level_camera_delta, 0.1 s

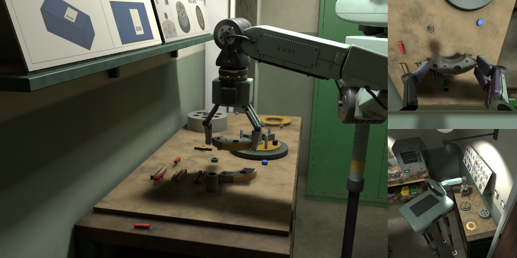R 86 293 934, 0 100 2, 96 0 -29, 97. Camera 1244, 0 27 96, 100 1 0

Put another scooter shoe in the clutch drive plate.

R516495546498529503491
